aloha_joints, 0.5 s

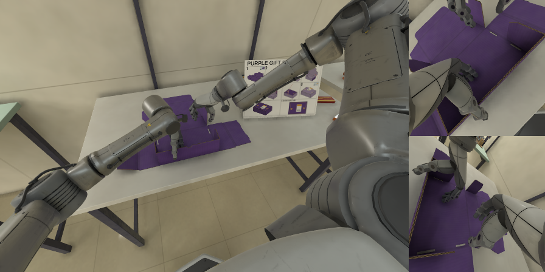R joints 101 75 -134 112 27 -7 62, 636 -298 908, 14 -8 -99, 68 73 4, 52, tips 13 17 134, 25 85 136, 6 87 135, -11 88 132. L joints 63 9 -60 87 54 -90 56, 567 -142 840, -44 8 -90, -80 41 43, 90, tips 10 3 134, 25 -105 135, 6 -101 135, -11 -103 131. Torso joints 686. Base. Head -27 46. Camera 122 -39 1386, 62 -32 -72, -46 -89 0
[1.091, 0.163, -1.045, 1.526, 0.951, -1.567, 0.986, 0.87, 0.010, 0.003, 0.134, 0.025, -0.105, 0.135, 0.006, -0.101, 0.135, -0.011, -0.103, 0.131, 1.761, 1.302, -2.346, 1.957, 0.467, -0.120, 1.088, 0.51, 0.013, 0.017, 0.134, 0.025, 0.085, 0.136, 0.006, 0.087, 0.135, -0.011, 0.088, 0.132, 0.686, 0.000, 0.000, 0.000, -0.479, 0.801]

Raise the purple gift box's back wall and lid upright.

[1.083, 0.156, -1.047, 1.490, 0.981, -1.564, 0.964, 0.72, 0.010, -0.001, 0.135, 0.025, -0.101, 0.136, 0.006, -0.101, 0.135, -0.011, -0.099, 0.131, 1.802, 1.181, -2.505, 1.475, 0.217, 0.602, 0.947, 0.41, 0.014, 0.019, 0.134, 0.025, 0.079, 0.136, 0.006, 0.080, 0.135, -0.011, 0.080, 0.132, 0.685, 0.000, 0.000, 0.000, -0.477, 0.800]
